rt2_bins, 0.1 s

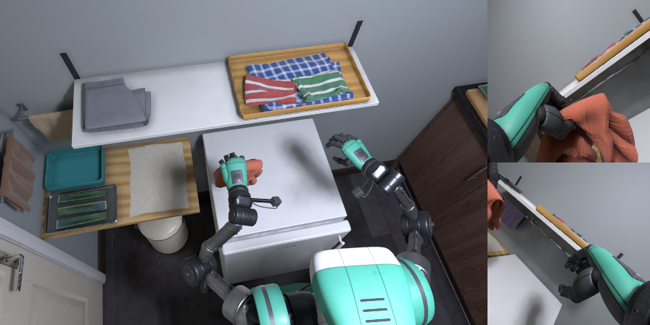R 516 -121 371, 54 24 -81, 74 33 59, 36, tips 15 21 124, 21 72 125, 4 73 125, -12 73 122, -28 74 109. L 522 215 397, 68 -2 -73, -73 2 -68, 3, tips 15 -28 124, 20 -46 124, 4 -46 125, -13 -47 122, -28 -49 109. Base. Camera 18 328 1360, 45 -12 -88, -19 -98 4

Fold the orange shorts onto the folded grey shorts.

0 128 129 129 128 128 128 157 128 128 128 128 128 128 128 128 128 128 128 128 128 128 128 128 129 128 129 126 129 255 128 128 128 128 128 128 128 128 128 128 128 128 128 128 128 128 128 128
